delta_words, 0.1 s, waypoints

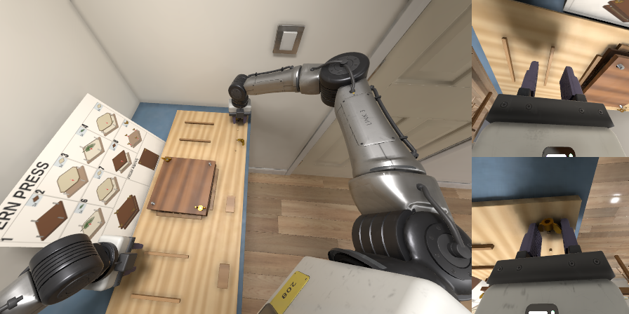R 16 573 516, 0 100 0, 100 0 4, 36. L -278 490 -35, 0 100 0, 8 0 100, 40. Base. Camera 603, 0 88 48, 100 0 0

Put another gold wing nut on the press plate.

R right 0 ccw 1 close 8 L right 0 tipaway 0 B500499500
